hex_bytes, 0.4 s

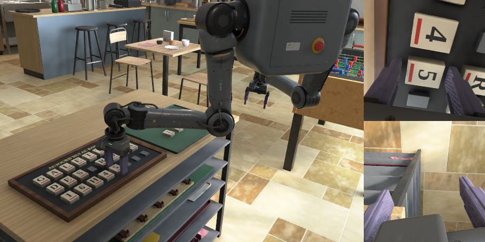R 428 630 1688, -2 100 7, 93 5 -37, 94. L -207 654 1032, 0 100 1, -83 0 56, 60. Base. Camera 688, 2 41 91, 100 -5 0

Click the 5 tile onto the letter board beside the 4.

8008008008008008000008E9784615800800800000800800800
